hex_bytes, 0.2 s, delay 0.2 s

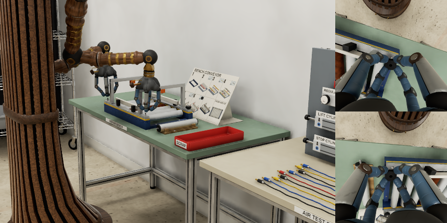R -112 647 2665, -7 99 10, 11 -9 99, 27, tips 0 -25 179, 23 0 179, 0 22 179, -24 0 179. L -373 651 3047, 7 99 -10, -99 6 -10, 26, tips 0 22 178, 23 0 178, -1 -24 178, -23 1 178. Base. Camera 1568, 0 24 97, 100 0 0

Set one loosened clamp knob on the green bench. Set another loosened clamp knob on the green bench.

5FA6DD7D58077FC850F018008008008008008008008008008008008006437D27DA8097F48CEF09800800800800800800800800800800800800800800800
